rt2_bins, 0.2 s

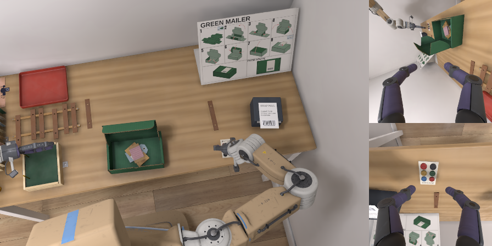R 378 -451 69, 36 -1 -93, 8 100 2, 64, tips 0 -40 146, 0 40 147. L 447 200 251, 10 -94 -34, 19 35 -92, 57, tips 0 37 146, 0 -36 147. Base. Camera 11 -199 1438, 34 -7 -94, -19 -98 0

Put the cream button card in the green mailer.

0 128 121 111 126 128 126 125 128 128 128 128 128 128 128 128 128 128 128 128 138 128 128 128 128 128 128 128 128 128
